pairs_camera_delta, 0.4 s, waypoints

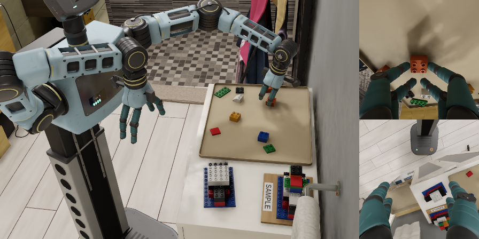R -101 8 1211, 8 76 64, 55 -57 61, 112, tips 19 -66 131, 19 66 131, -19 66 131, -19 -66 131. L 329 -84 1660, -15 68 72, -44 61 -66, 31, tips 19 23 131, 19 -25 131, -19 -13 131, -19 10 131. Base. Camera 1062, -8 -76 -64

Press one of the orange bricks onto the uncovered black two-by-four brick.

R: position x=+0 y=+0 z=+0 rotation rx=+0.0 ry=+0.0 rz=-0.1 | L: position x=+0 y=+0 z=+0 grip=-19 thumb thumb_x=+0 thumb_y=-11 thumb_z=-4 index index_x=+0 index_y=+17 index_z=-6 middle middle_x=+0 middle_y=+15 middle_z=-8 ring ring_x=+0 ring_y=-15 ring_z=-8 | base forward=+0 left=+0 turn_left=+0.0
